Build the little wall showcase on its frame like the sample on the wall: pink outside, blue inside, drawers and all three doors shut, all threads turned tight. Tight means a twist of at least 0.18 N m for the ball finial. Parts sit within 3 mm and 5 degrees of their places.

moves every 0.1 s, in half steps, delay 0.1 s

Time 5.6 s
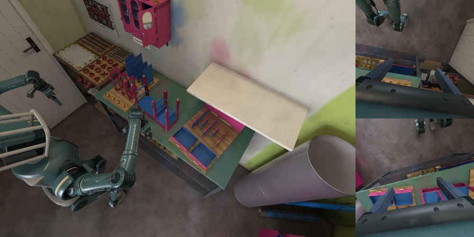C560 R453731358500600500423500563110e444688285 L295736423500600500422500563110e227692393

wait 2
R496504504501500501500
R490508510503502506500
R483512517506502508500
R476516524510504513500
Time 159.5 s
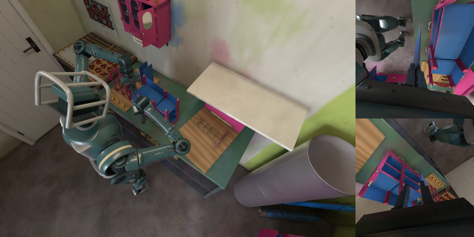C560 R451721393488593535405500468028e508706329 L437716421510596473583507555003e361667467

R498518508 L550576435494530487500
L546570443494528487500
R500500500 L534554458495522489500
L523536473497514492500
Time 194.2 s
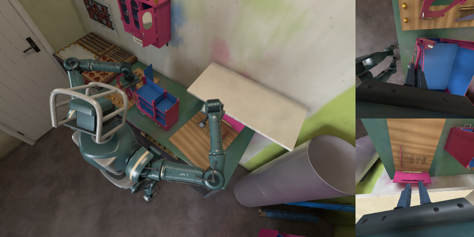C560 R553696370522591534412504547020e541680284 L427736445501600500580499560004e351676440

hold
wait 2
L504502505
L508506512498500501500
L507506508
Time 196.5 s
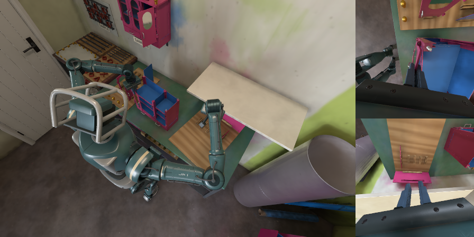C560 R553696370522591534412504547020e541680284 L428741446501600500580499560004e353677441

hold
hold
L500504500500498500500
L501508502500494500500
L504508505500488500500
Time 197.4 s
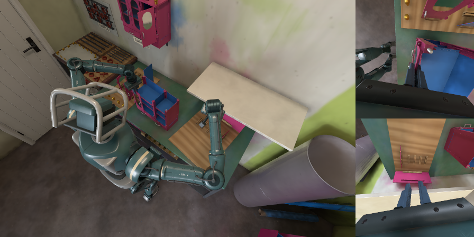C560 R553696370522591534412504547020e541680284 L429743448501600500569500572004e355677442

L504500505500488500500
hold
hold
hold
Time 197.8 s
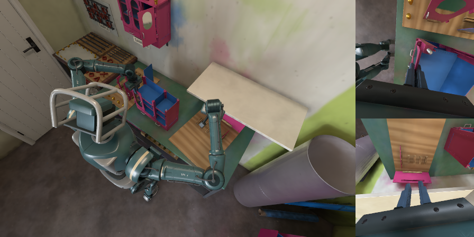C560 R553696370522591534412504547020e541680284 L430743448501600500565500576004e355677442

hold
hold
L500500500500500500516
hold
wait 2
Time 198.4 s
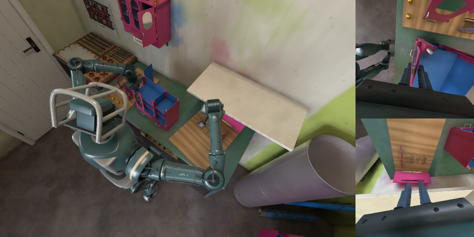C560 R553696370522591534412504547020e541680284 L430743448501600500565500576020e355677442

L500488500
L500466500
L498442505500496500508
L491430516500488500500
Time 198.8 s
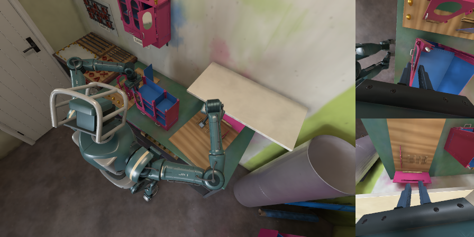C560 R553696370522591534412504547020e541680284 L430738449501600500565500576020e355676442

L487436528500478500500e490478489
L481460536500468500500e488484491
L479478541500464500500
L478484546500462500500
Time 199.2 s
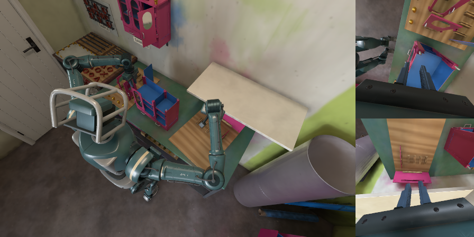C560 R553696370522591534412504547020e541680284 L427727455501600500550499587028e352672440

L476488547500462500500
L476492547500462500500
L472498546500462500500
L468508547501462502500
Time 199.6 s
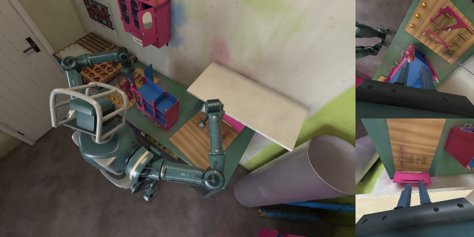C560 R553696370522591534412504547020e541680284 L421724465501600500523499597028e350673439

L464520549500464500500e486508496
L462530549500464500500
L460536550502462499500
L458540549502462499500
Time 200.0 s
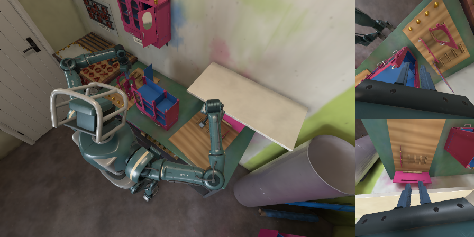C560 R553696370522591534412504547020e541681284 L414729475501600500496500600028e347675439

L457538547500462500500
L460530544500462500500
L465524540500464500500
L466520537500464500500e498502501
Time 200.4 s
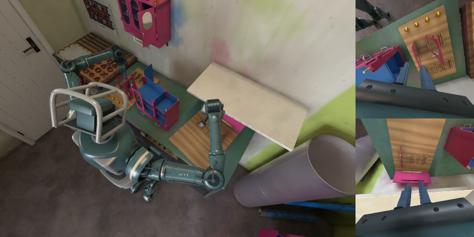C560 R553696370522591534412504547020e541680284 L404737486501600501465500594028e344680439

L468518535500462500500
L470512534500462500500
L469512532499464503500
L469512532499464503500
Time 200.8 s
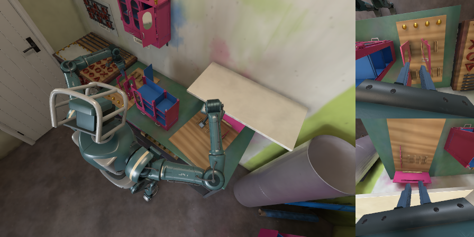C560 R553696370522591534412504547020e541680284 L398740493501600501443500582028e344680439

L471512531500462500500
L471512531500464500500e504516505
L477518525500472500500
L488532515501484502500
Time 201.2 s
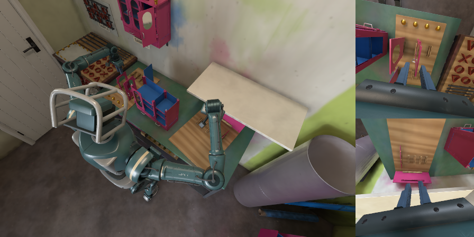C560 R553697370522591534412504547020e541680284 L391742500500600500423500564028e345682440

L496530506501494502500
L498516501500498500500
hold
hold
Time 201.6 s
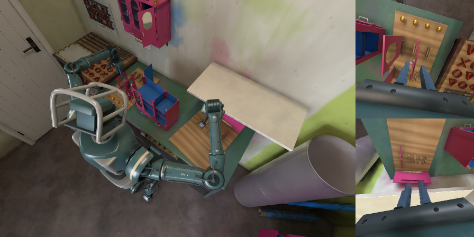C560 R553696370522591534412504547020e541681284 L390747501500600500420500560028e346685440

hold
hold
L500520500
L501540502503502501500
L501546502
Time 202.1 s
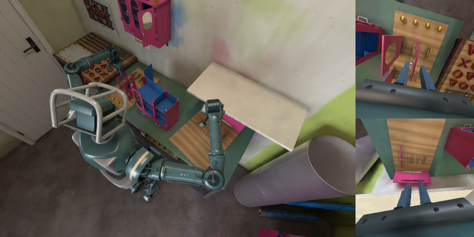C560 R553696370522591534412504547020e541680284 L390750501500600501420500560028e345685440

L500540500
L500522500
L500508500
hold
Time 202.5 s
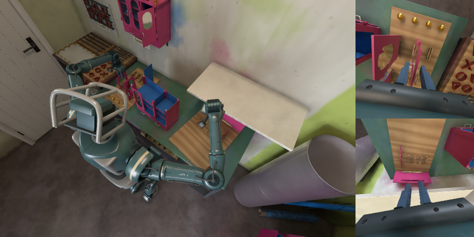C560 R553696370522591534412504547020e541681284 L390757501499600502421499561028e346688441

L500500500500500500472
hold
hold
hold
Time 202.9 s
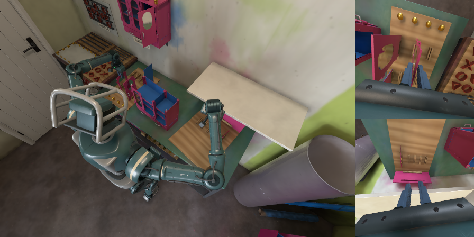C560 R553696370522591534412504547020e541681284 L390757501500600502421499561009e346688441

hold
hold
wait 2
L500476500
L500452500
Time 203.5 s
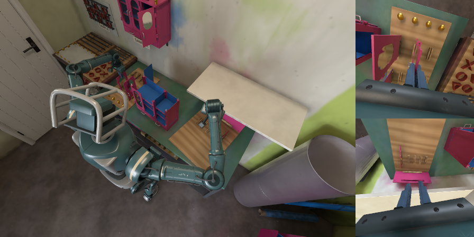C560 R553696370522591534412504547020e541681284 L390757501500600501421499561004e346688441

L502430499e495474493
L503418497501500497500e495470493
L507406495504500492500e488472489
L508402493507502491500e483474487
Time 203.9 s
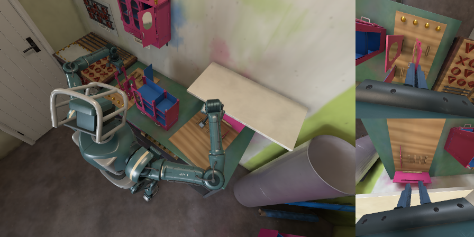C560 R553697370522591534412504547020e541680284 L391741501501600502420500561004e345683440

L510396492509502488500
L514392491510500486500
L514390491510500486500
L513392489510502486500
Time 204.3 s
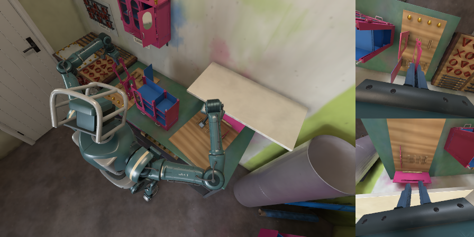C560 R553696370522591534412504547020e541680284 L393718499510599509421503561004e341678437

L516392486509502484500e496468489
R498500501501500502508 L521392482509502482500e500466489
R494496508502496506500 L531398474505504477500e500474489
R490490520504490511500 L544410463501504472500e499482492
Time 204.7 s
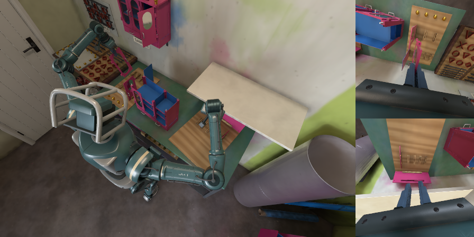C560 R553696370521591535411503546024e541680284 L397695495523596515423509563004e340672434

R482482534507484519500 L554432454495506468500e494494494
R476478540506480523500 L558454448488508466500e490506495
R473476543507478527500 L561474445485510465500e486512496
R474476545509478526500 L563486444484510467500
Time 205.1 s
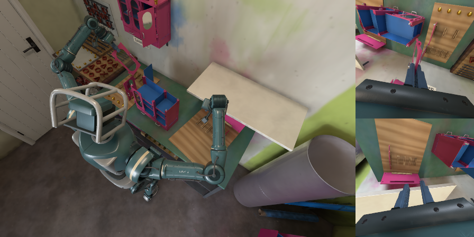C560 R549692378503592540407488535028e542679289 L409682485546589508431530565004e339670433

R475476545509478526500 L562490442484510467500
R475476543509478526500 L560490443484510467500
R475474543512478528500 L560490443484510467500
R475474543512478528500 L560490443484510467500
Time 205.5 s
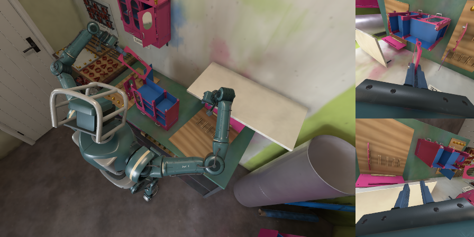C560 R543687387478587545407467517028e542678298 L422680473566575494446553565004e336674433

R475472543512480528500 L560488443484512465500
R475472543511480526500 L559488445482512466500e491516499
R475472543513480525500 L557490446484510467500
R475472543514480527500 L555492447486508467500
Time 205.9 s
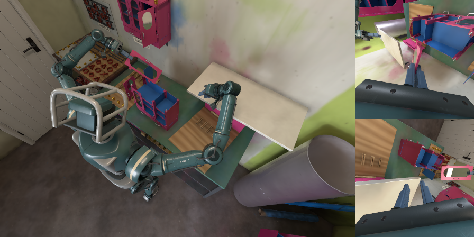C560 R538681396454576546414449500028e542678309 L435677461581555480466572561004e335679433

R476472540514480527500 L556496448485506465500
R476472540514480527500 L554500454485504465500
R477472542514480527500 L551508459487502464500
R477470542514482527500 L550512461489502463500
